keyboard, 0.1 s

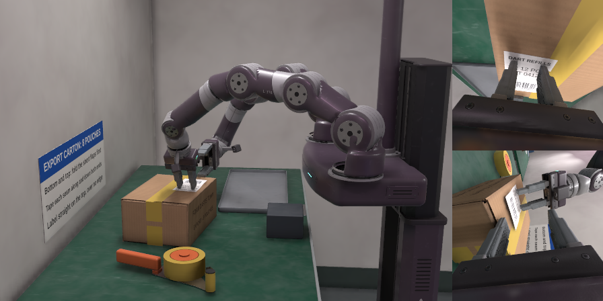R -80 479 1820, -27 10 -96, -3 -99 -10, 63. L -121 506 1686, 11 91 40, -96 0 27, 34. Base. Camera 658, 0 23 97, 100 0 0

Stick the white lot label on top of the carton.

R> d4 r12 w16 z31
